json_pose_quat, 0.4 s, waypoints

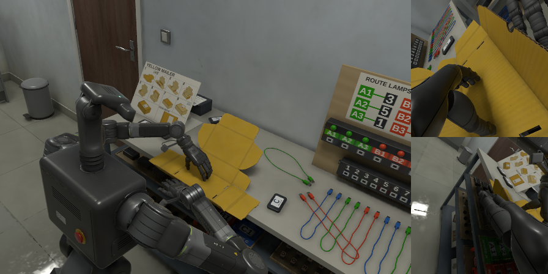R 330 -10 850, 9 20 -97, 41 88 22, 30, tips 55 104 75, 27 143 97, 4 154 102, -18 144 98, -38 120 89. L 532 39 867, 18 -2 -98, 2 100 -2, 90, tips 14 6 124, 21 -99 125, 4 -98 125, -12 -99 122, -28 -99 105. Base. Camera -365 -675 1805, 67 51 -54, 64 -77 7
{"right": {"position": [0.330, -0.010, 0.850], "rotation": [0.023, 0.213, 0.970, 0.110], "gripper": 0.030, "thumb": [0.055, 0.104, 0.075], "index": [0.027, 0.143, 0.097], "middle": [0.004, 0.154, 0.102], "ring": [-0.018, 0.144, 0.098], "little": [-0.038, 0.120, 0.089]}, "left": {"position": [0.532, 0.039, 0.867], "rotation": [0.090, 0.007, 0.996, -0.011], "gripper": 0.090, "thumb": [0.014, 0.006, 0.124], "index": [0.021, -0.099, 0.125], "middle": [0.004, -0.098, 0.125], "ring": [-0.012, -0.099, 0.122], "little": [-0.028, -0.099, 0.105]}, "base": [0.000, 0.000, 0.000]}

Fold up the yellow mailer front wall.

{"right": {"position": [0.358, -0.010, 0.882], "rotation": [0.018, 0.287, 0.956, 0.057], "thumb": [0.055, 0.104, 0.074], "little": [-0.041, 0.124, 0.083]}, "left": {"position": [0.531, 0.042, 0.857], "rotation": [0.086, 0.006, 0.996, -0.018], "gripper": 0.088, "thumb": [0.018, 0.004, 0.125], "middle": [0.004, -0.099, 0.125], "little": [-0.028, -0.099, 0.106]}}
